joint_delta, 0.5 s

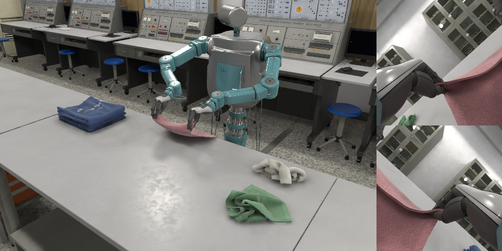R joints 80 23 -93 76 -3 -51 94, 724 -110 931, 59 2 -80, 80 3 60, 0, tips 15 38 125, 22 50 126, 6 50 125. L joints 73 25 -81 74 -5 -43 83, 731 117 931, 60 -6 -80, -80 8 -60, 0, tips 14 -39 125, 21 -47 124, 6 -48 124. Torso joints 286. Base. Camera 1874 938 1598, -73 -53 -42, -59 81 0

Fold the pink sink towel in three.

R491459512395458561521500t504537481i496475486m499488493 L505452505388453568535501t506465481i497521488m499510494 B500500500
